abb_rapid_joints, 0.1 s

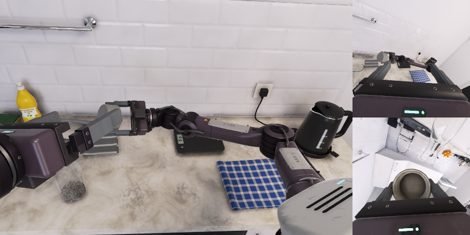R joints 72 53 -81 76 11 36 55, 715 -168 297, 55 82 14, -69 54 -48, 88. L joints 100 49 -35 106 -68 26 -56, 436 51 592, 31 -91 -27, -87 -39 32, 110. Torso joints 777. Camera 147 181 843, 49 -60 -64, -74 -67 5
T_ROB_R: MoveAbsJ [71.7,53.2,-80.6,75.9,11.3,35.7,55.3], vmax, fine, tool0;
T_ROB_R: g_MoveTo 87.9;
T_ROB_L: MoveAbsJ [99.9,49.1,-35.2,105.8,-68.0,26.5,-55.5], vmax, fine, tool0;
T_ROB_L: g_MoveTo 110.0;
Set_torso [777.3];

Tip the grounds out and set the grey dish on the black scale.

T_ROB_R: MoveAbsJ [81.5,61.4,-89.5,78.3,0.4,37.8,46.0], vmax, fine, tool0;
T_ROB_R: g_MoveTo 66.5;
T_ROB_L: MoveAbsJ [99.6,49.3,-35.1,106.1,-67.9,26.4,-55.5], vmax, fine, tool0;
Set_torso [779.2];
